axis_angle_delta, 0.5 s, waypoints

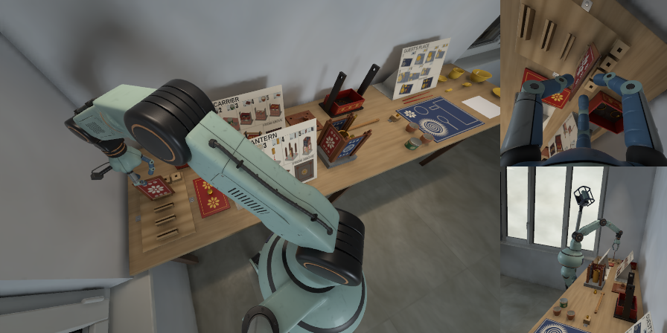R 512 348 983, -6 0 -100, 98 -18 -6, 36, tips 0 -26 146, 23 13 146, -22 13 147. Base. Head -32 57. Camera 28 173 1550, 46 -29 -84, -53 -85 0

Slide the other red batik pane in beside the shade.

position: -0.2 0.0 -3.2; rotation: 0.51 0.27 0.82 0.6; index: 0.0 0.0 0.0; middle: 0.0 0.0 0.0
base: 0.0 0.0 0.0
head: 0.1 -0.1
